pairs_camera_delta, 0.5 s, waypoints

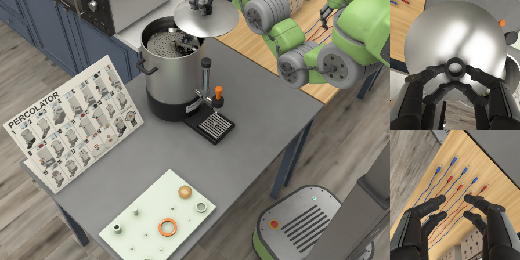R 550 -423 1613, -1 59 81, -100 -3 1, 34, tips 19 -25 147, 18 25 146, -18 25 146, -18 -25 146. L 22 -416 1357, 0 59 80, -38 75 -55, 33, tips 18 25 146, 18 -24 146, -18 -4 146, -18 6 145. Base. Camera 1256, 1 -59 -81

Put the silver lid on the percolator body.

R: position x=+0 y=+0 z=+0 grip=+1 thumb thumb_x=+0 thumb_y=+0 thumb_z=+0 index index_x=+0 index_y=+0 index_z=+0 middle middle_x=+0 middle_y=+0 middle_z=+0 ring ring_x=+0 ring_y=+1 ring_z=+0 | L: position x=-102 y=+49 z=-25 rotation rx=+0.3 ry=-0.4 rz=+0.2 grip=-15 thumb thumb_x=+0 thumb_y=-17 thumb_z=-6 index index_x=+0 index_y=+25 index_z=-10 middle middle_x=+0 middle_y=+22 middle_z=-13 ring ring_x=+0 ring_y=-22 ring_z=-12 | base forward=+0 left=+0 turn_left=+0.0
